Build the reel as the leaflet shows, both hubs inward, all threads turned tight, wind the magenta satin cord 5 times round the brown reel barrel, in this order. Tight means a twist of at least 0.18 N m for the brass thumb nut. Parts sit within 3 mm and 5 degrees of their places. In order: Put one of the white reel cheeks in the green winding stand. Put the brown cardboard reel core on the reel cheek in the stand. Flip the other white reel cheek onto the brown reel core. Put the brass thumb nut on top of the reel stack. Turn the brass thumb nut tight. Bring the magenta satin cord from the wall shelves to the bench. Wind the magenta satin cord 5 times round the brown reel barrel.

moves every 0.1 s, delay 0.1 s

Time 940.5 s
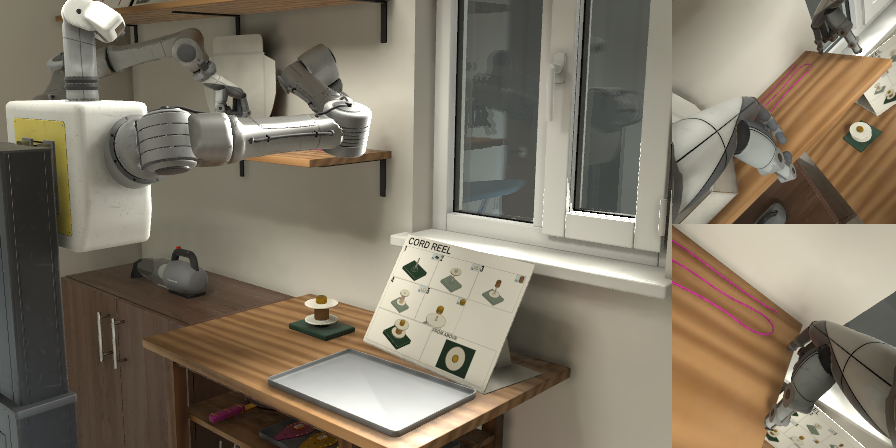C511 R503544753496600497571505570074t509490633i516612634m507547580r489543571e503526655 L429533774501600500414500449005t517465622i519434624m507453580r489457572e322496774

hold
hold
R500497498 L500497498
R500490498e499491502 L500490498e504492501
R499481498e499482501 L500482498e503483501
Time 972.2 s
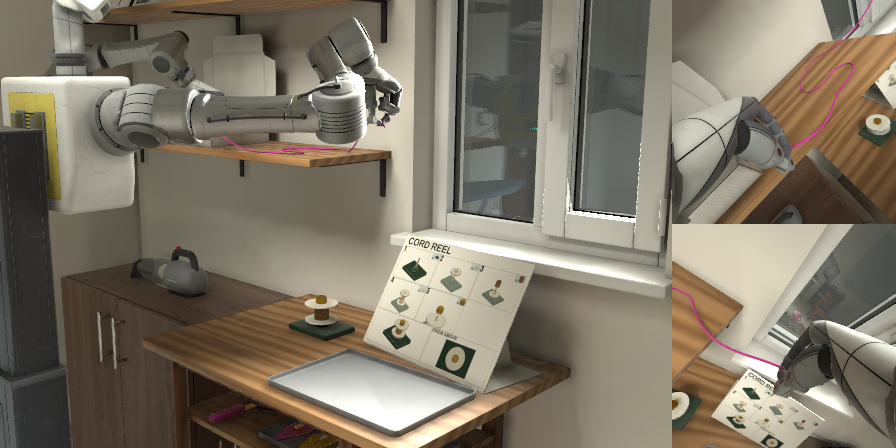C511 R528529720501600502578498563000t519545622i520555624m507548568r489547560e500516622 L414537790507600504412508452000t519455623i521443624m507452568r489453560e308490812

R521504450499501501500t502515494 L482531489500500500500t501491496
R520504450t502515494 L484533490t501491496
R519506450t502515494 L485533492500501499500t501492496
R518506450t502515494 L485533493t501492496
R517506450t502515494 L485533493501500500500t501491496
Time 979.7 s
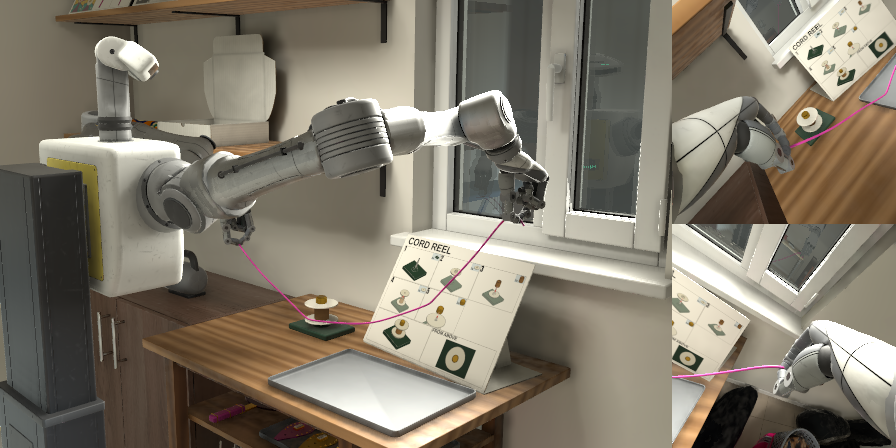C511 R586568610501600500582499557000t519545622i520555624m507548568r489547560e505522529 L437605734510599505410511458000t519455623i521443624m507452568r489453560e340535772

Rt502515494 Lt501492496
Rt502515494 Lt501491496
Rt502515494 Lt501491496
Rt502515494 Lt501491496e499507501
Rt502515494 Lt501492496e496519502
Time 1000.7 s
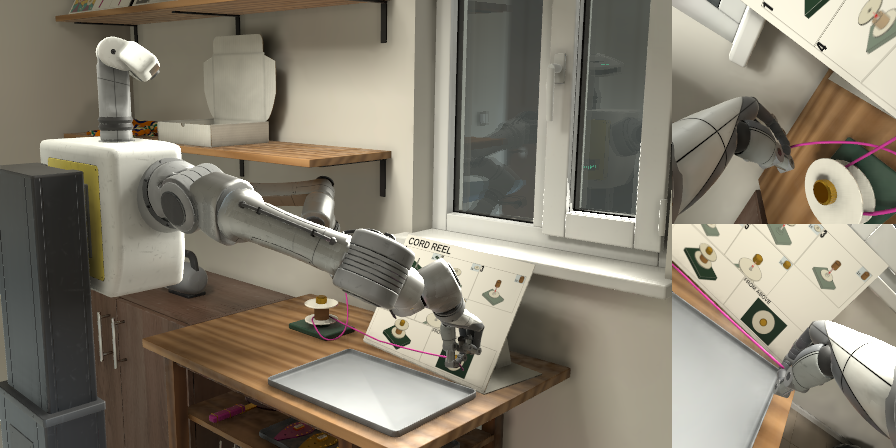C511 R563648632500600500566500575000t519545622i520555624m507548568r489547560e513571534 L503633755482594529416500446000t519454623i521443625m507452568r489453560e408576756

Rt502515494
Rt502515494
Rt502515494
Rt502515493
Rt502515493
R500499498t502515494
R503499491t502515494
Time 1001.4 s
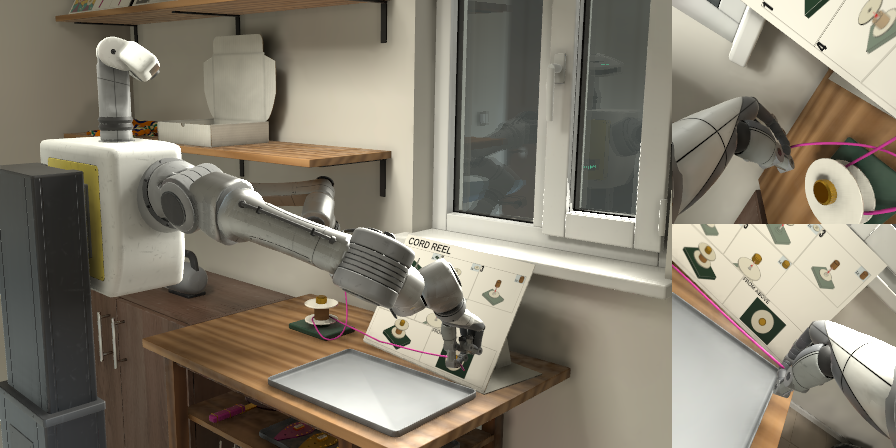C511 R563648631500600500566500575000t519545622i520555624m507548568r489547560e513571534 L503633755482594529416500446000t519454623i521443625m507452568r489453560e408576756

R507498484t502515494
R510497479t502515493
R512497476t502515493
R512497474t502515494
R511497476t502515494
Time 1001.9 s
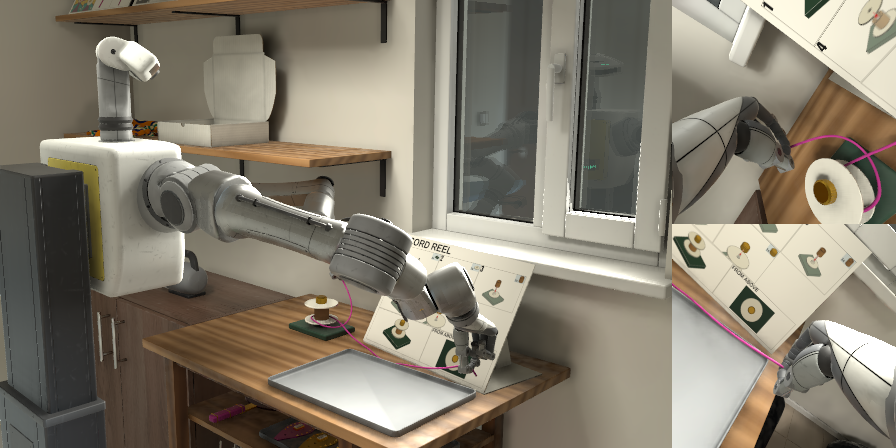C511 R569648622500600500566500575000t519545622i520555624m507548568r489547560e512565531 L503633755482594529416500446000t519454623i521443625m507452568r489453560e408576756

R510497480t502515494
R507498485t502515493
R503499491t502515493
Rt502515494
Rt502515494
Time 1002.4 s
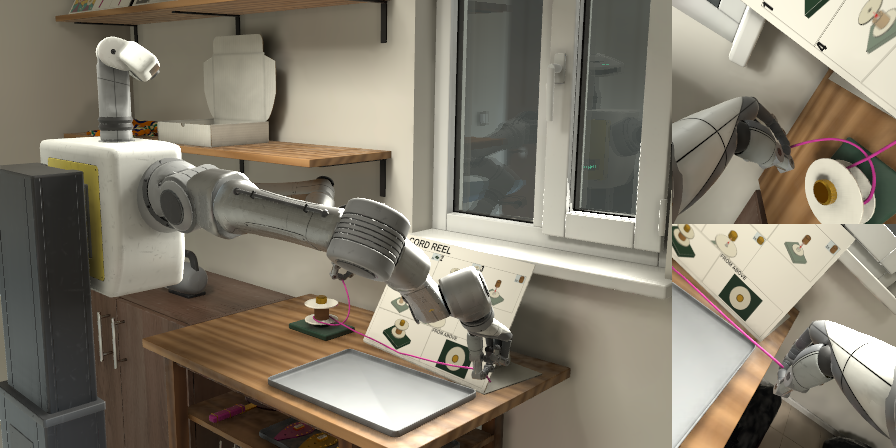C511 R573647614500600500566500575000t519545622i520555624m507548568r489547560e511559529 L503633755482594529416500446000t519454623i521443625m507452568r489453560e408576756

Rt502515494
Rt502515493
Rt502515493
Rt502515494
Rt502515494
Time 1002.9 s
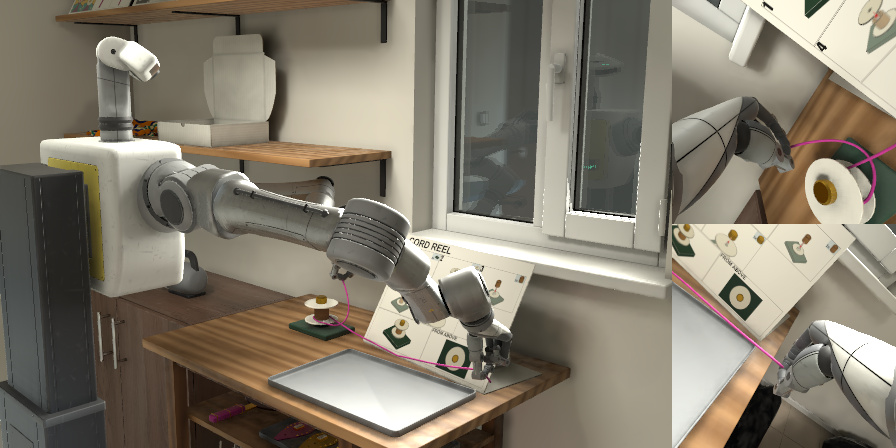C511 R573647614500600500566500575000t519545622i520555624m507548568r489547560e511559529 L503633755482594529416500446000t519454623i521443625m507452568r489453560e408576756

Rt502515494
Rt502515493
Rt502515493
Rt502515494
Rt502515494
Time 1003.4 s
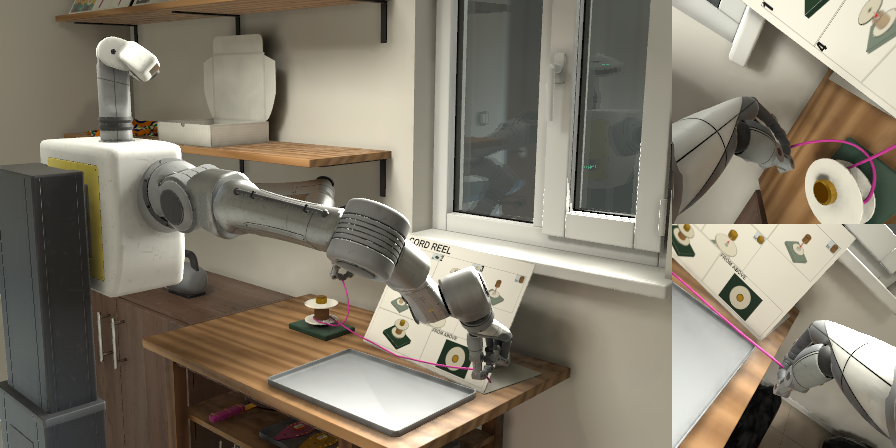C511 R573647614500600500566500575000t519545622i520555624m507548568r489547560e511559529 L503633755482594529416500446000t519454623i521443625m507452568r489453560e408576756

Rt502515494
Rt502515493 L498499501
R499496499t502515493 L496501505498499498500
R499494499t502515494 L493503511495497496500
R499492499t502515494 L488506518491495494500
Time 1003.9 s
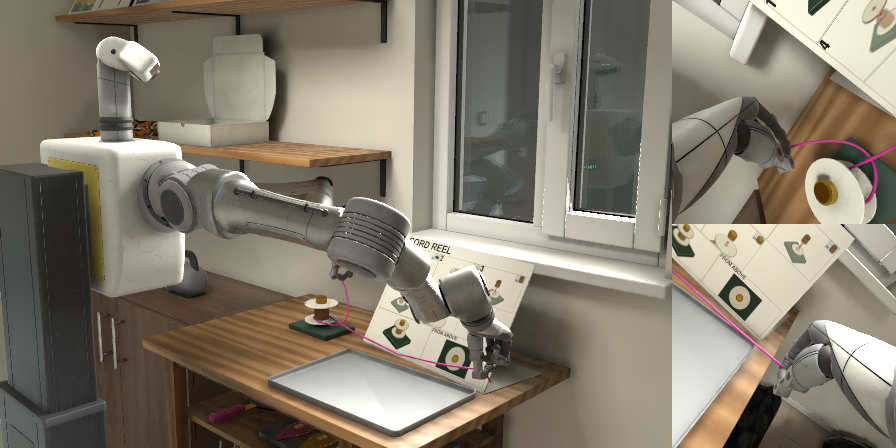C511 R573647613500600500566500575000t519545622i520555624m507548568r489547560e511558529 L503634756483595527417501445000t519454623i521443625m507452568r489453560e407577757

R499490498t502515494 L484509522489493492500
R499489498t502515493 L480511522488493491500
R500489498t502515493 L476513518487494490500
R500490498t502515494 L473514514487495489500
R499491498t502515494 L472515512488496489500t501492496e457521506
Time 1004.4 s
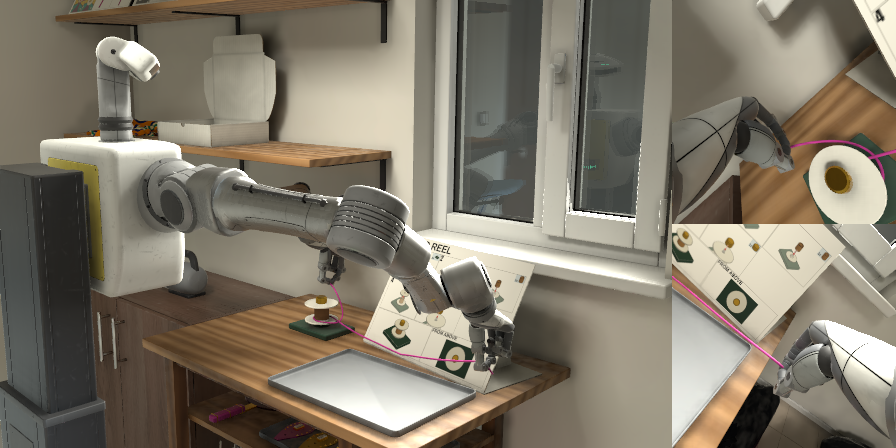C511 R574642613500600500566500575000t519545622i520555624m507548568r489547560e510554528 L493640766496600504424500435000t519454623i521443625m507452568r489453560e391582762

R499493498t502515494 L473516511488497489500t501492496e458522503
R499495499t502515493 L475517510487497489500t501492497
R499497500t502515493 L477517511487497488500t501492497
R499498500t502515494 L480517511486498487500t501492497
Rt502515494 L483517511486498487500
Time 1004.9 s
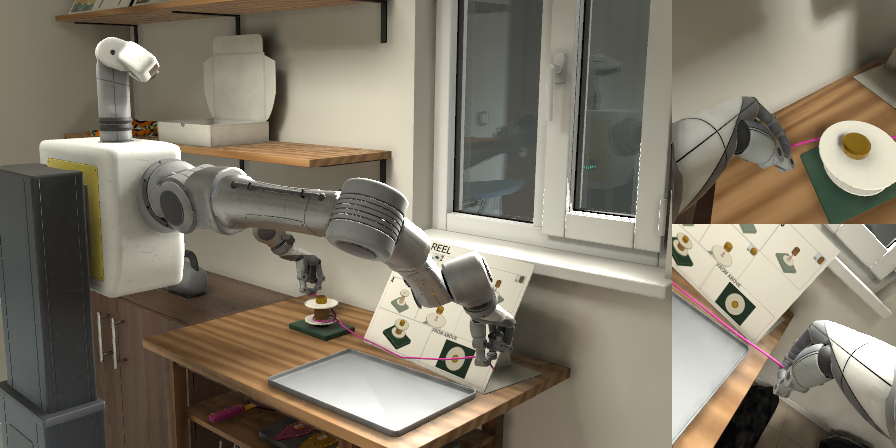C511 R574640612500600500566500575000t519545622i520555624m507548568r489547560e510551528 L481649770518597482427500431000t519454623i521443625m507452568r489453560e368592764

Rt502515494 L485517512486498487500
Rt502515493 L488517512487499487500
Rt502515493 L492515512488499488500
Rt502515494 L496512510490499490500t501492497
Rt502515494 L498509507493500492500t501492497
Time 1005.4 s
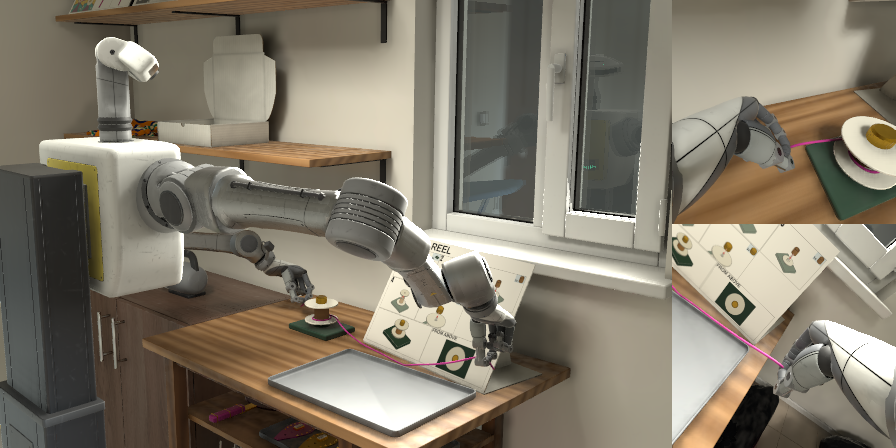C511 R574640612500600500566500575000t519545622i520555624m507548568r489547560e510551528 L476657776538584461429499430000t519454623i521443625m507452568r489453560e355602760

Rt502515494 L498505503
Rt502515493
Rt502515493 L499499499500499499500
Rt502515494
Rt502515494
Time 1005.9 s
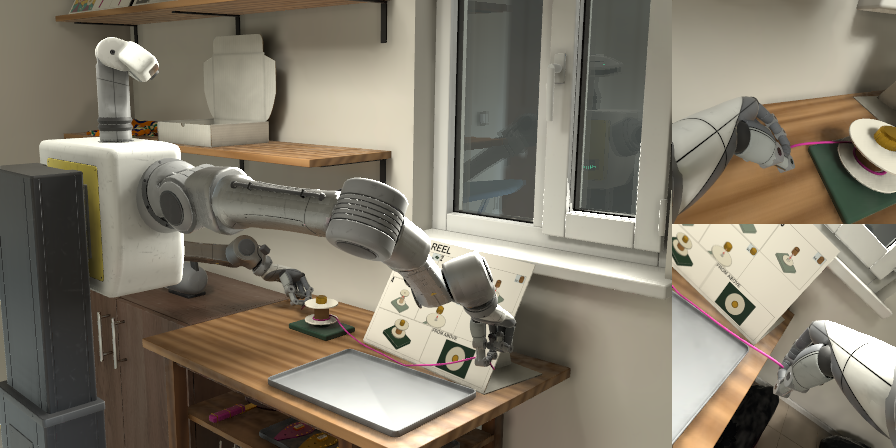C511 R574640612500600500566500575000t519545622i520555624m507548568r489547560e510551528 L476659777543580457429500429000t519453623i521443625m507452568r489453560e354607756

Rt502515494 L499499500
R496500500500497500500t502515493
R494502501500493500500t502515493
R490505502500488500500t502515494
R488506503500484500500t502515494
R485506506500482500500t502515494
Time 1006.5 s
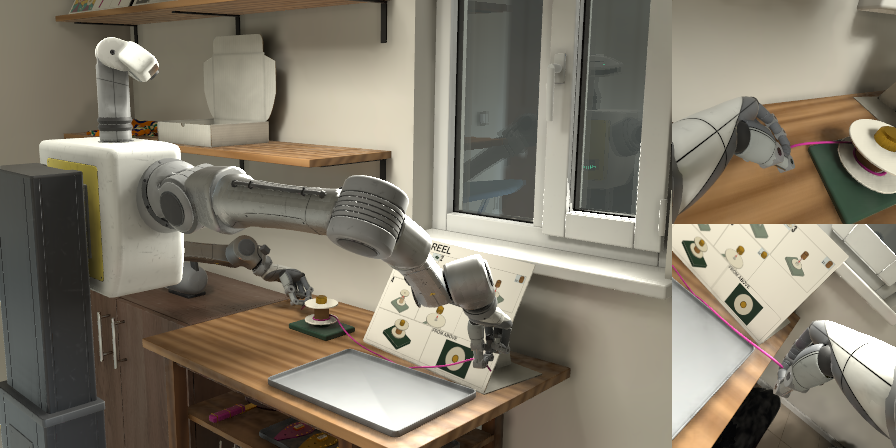C511 R572641612500600500558500582000t519545622i520555624m507548568r489547560e511550529 L476659777543580457429500429000t519453623i521443625m507452568r489453560e354607756

R483505510500481500500t502515493e508496510
R481503516500481500500t502515493
R480500522500481500500t502515494
R477498528500480500500t502515494
R476495533500480500500t502515494
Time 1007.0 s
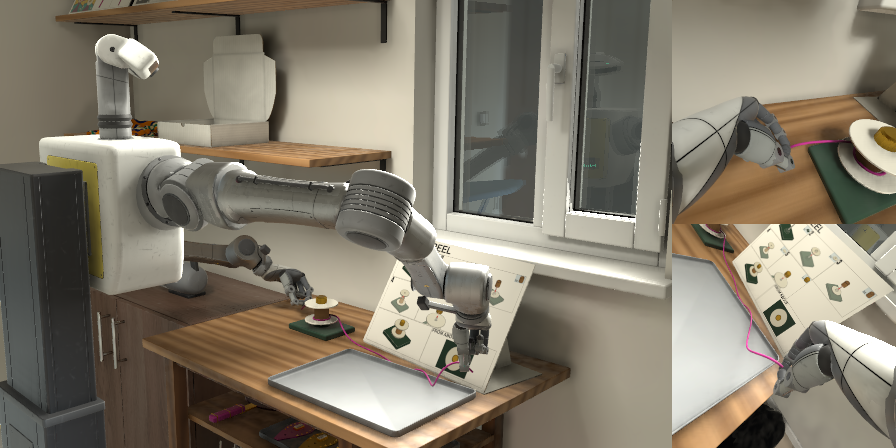C511 R563644619500600500526500596000t519545622i520555624m507548568r489547560e514549533 L476659777543580457429500429000t519453623i521443625m507452568r489453560e355606756

R473495538500482500500t502515493
R472494542500483500500t502515493
R472495545500489500500t502515494
R471497547t502515494
R471498548500500501500t502515494
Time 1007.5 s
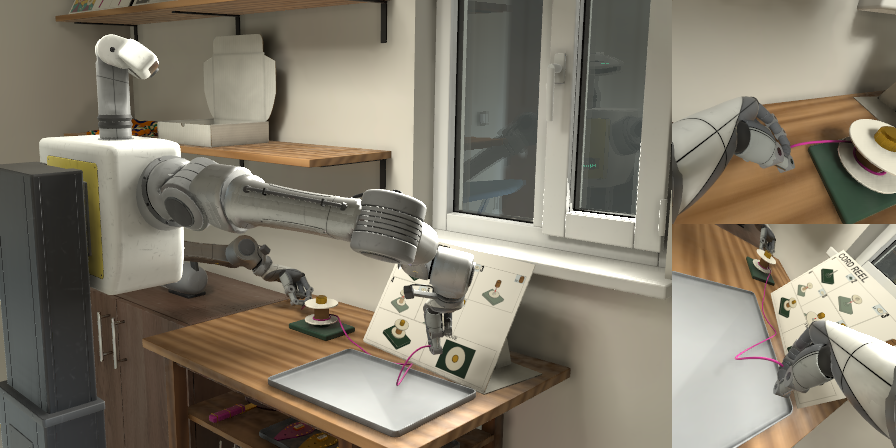C511 R548642643500600500495500600000t519545622i520555624m507548568r489547560e521560543 L476659777543580457429500429000t519453623i521443625m507452568r489453560e355606756

R471498549t502515493
R471499548t502515493
R471498548t502515494
R471498548t502515494e509528538
R471498548t502515494e508526541
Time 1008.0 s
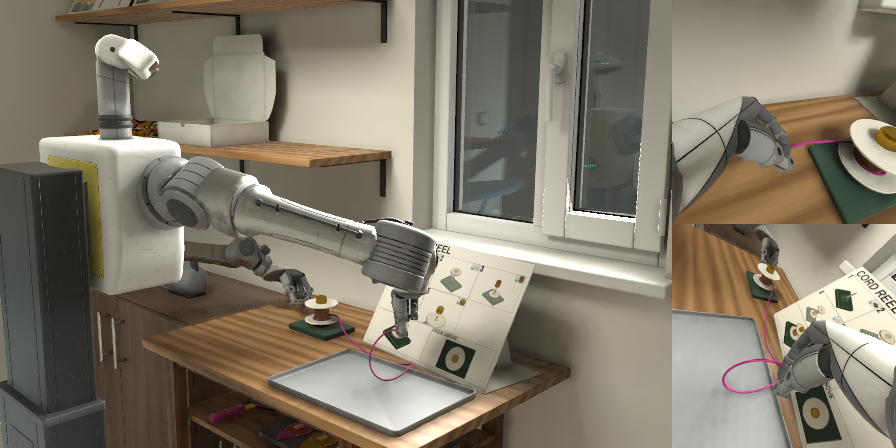C511 R534642666499600500495500600000t519545622i520555624m507548568r489547560e525573556 L476659777543580457429500429000t519453623i521443625m507452568r489453560e355606756

R471498549t502515493
R472498548t502515493
R471499547t502515494
R471499547t502515494
R471498548t502515494
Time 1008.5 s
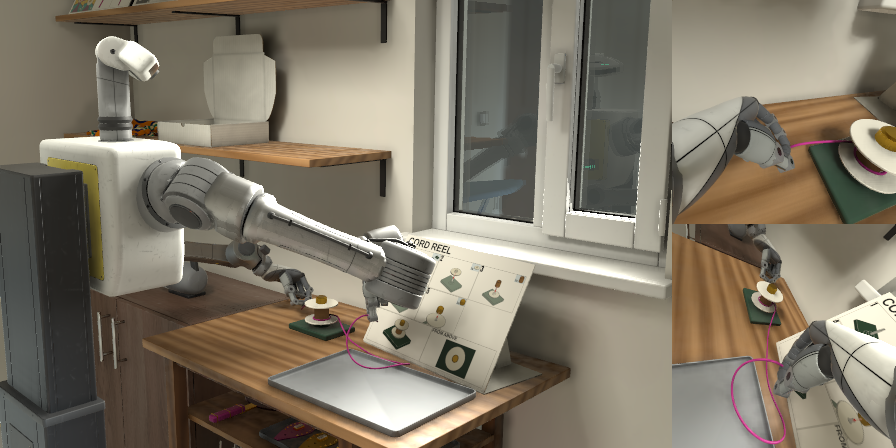C511 R517642695499600500495500600000t519545622i520555624m507548568r489547560e526588585 L476659777543580457429500429000t519453623i521443625m507452568r489453560e354606756

R471499547t502515494
R470499544t502515494
R468499541t502515493
R467498536t502515493
R466499532t502515494
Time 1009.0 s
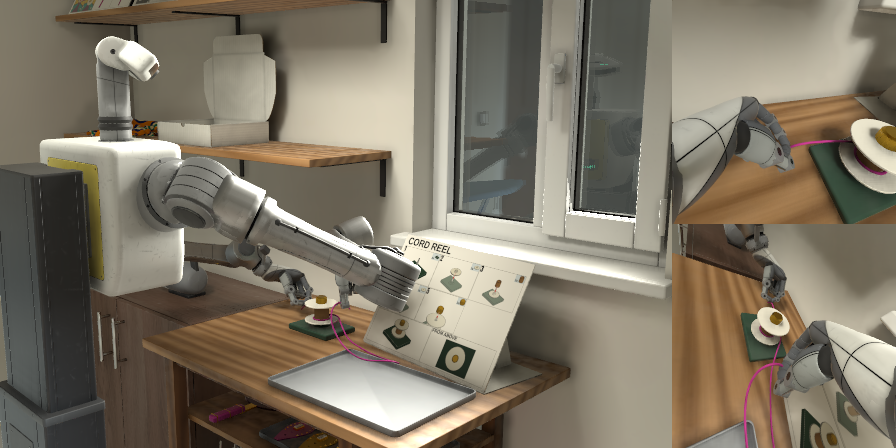C511 R503642718499600500495500600000t519545622i520555624m507548568r489547560e522595606 L476659778543580457429500429000t519453623i521443625m507452568r489453560e354606756

R465499531501498499500t502515494
R464500530501496499500t502515494e486503539
R464500531501494500500t502515494
R466501531500493500500t502515494
R472502533500494500500t502515493
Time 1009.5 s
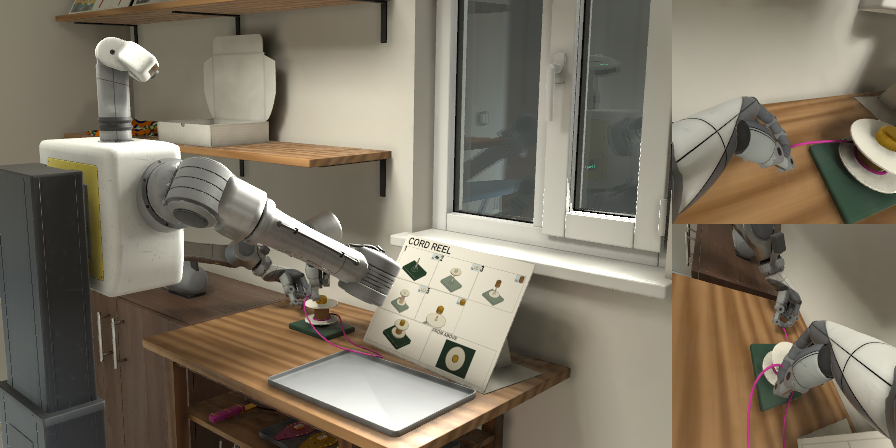C511 R484642736500600500490500600000t519545622i520555624m507548568r489547560e515598627 L476659778543580457429500429000t519453623i521443625m507452568r489453560e354607756

R480503534t502515493
R490505535501501500500t502515494
R500506536501504500500t502515494
R511506534502507500500t502515494
R521506530502509500500t502515494
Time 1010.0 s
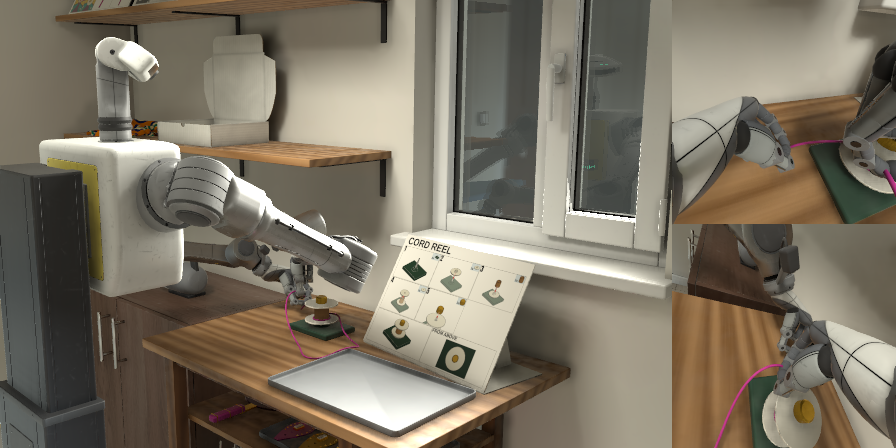C511 R474645755500600499487501599000t519545622i520556624m507548568r489547560e504596646 L476659778543580457429500429000t519453623i521443625m507452568r489453560e354607757

R530505522501512499500t502515494
R535503513501516499500t502514493
R537502503501518500500t502514493
R538500494501519500500t502515494e503501496
R534498485501519499500t502515494
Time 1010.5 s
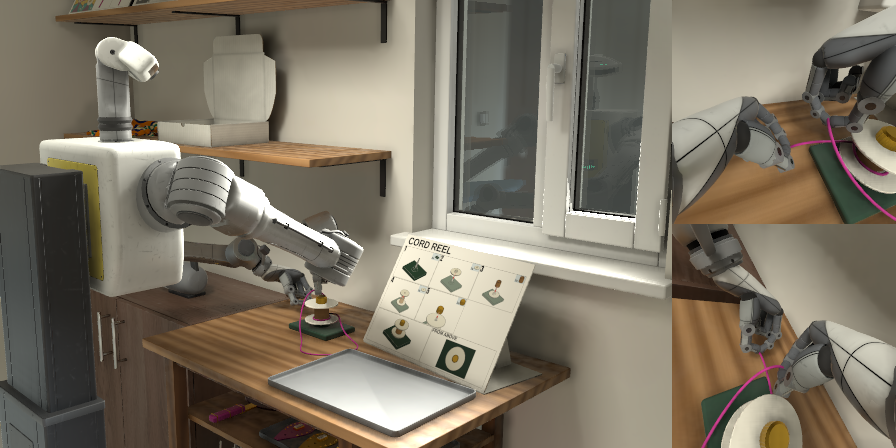C511 R489648767499600499511501599000t519545622i520555624m507548568r489547560e498595653 L476659778543580457429500429000t519453623i521443625m507452568r489453560e354606757

R528497478501519499500t502515494
R522498473500519499500t502515494
R519499469500518499500t502514494
R515500465500517500500t502514494
R511502460500516500500t502514494
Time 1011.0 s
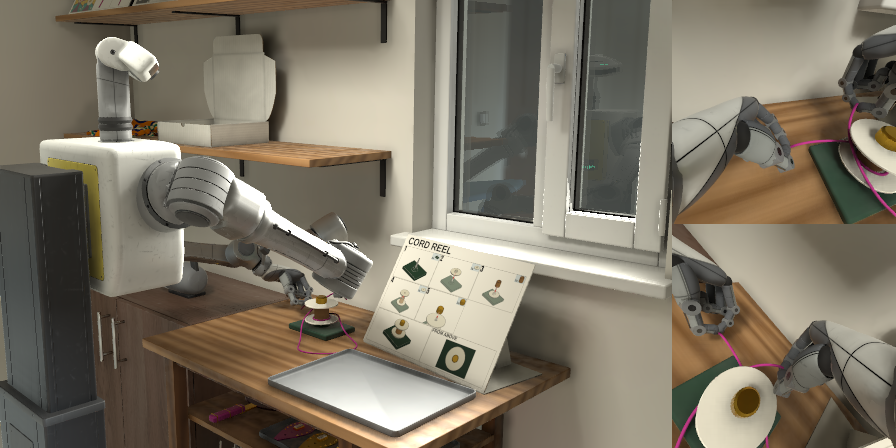C511 R505647754500600501547500588000t519545622i520555624m507548568r489547560e503602641 L476659778543580457429500429000t519453623i521443625m507452568r489453560e354607756

R508503456499513500500t502515494e509513469
R505503454499509500500t502515494e511511466
R503503452499505500500t502514494
R503503450499503500500t502514494
R511501450499502500500t502514494
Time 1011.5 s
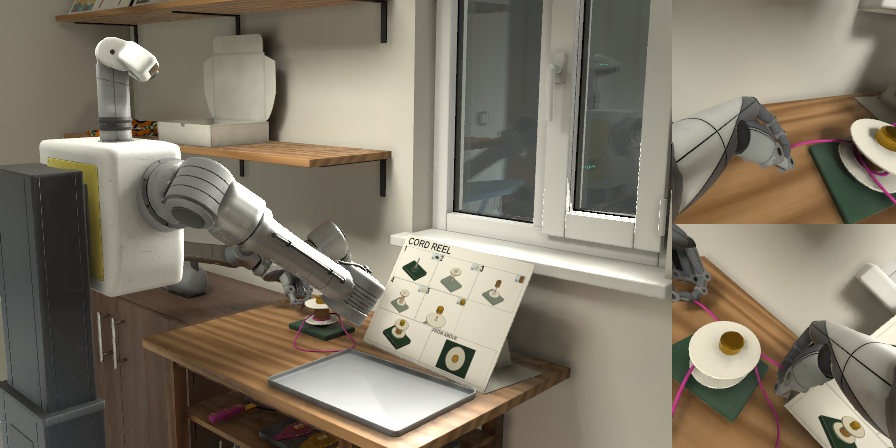C511 R508649733500600501562499578000t519545622i520555624m507548568r489547560e508608625 L476659778543579457429500429000t519453623i521443625m507452568r489453560e354607756

R519501449t502514494
R525501450499501500500t502514494e514495453
R529501450t502514494e514491452
R530501451499501501500t502514494e511490452
R530501451499501501500t502514494e508489453
